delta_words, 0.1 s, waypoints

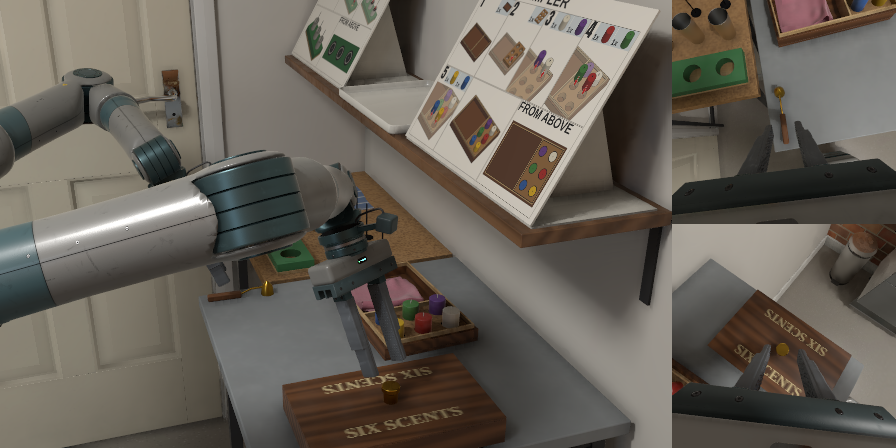R 61 643 1001, 30 91 -30, -70 0 -71, 50. L -232 692 1391, 36 93 10, 26 0 -97, 40. Base. Camera 751, 0 39 92, 100 1 0

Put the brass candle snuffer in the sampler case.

R right 0 tipaway 0 L right 18 down 32 away 4 tipaway 1 cw 1 B500500500
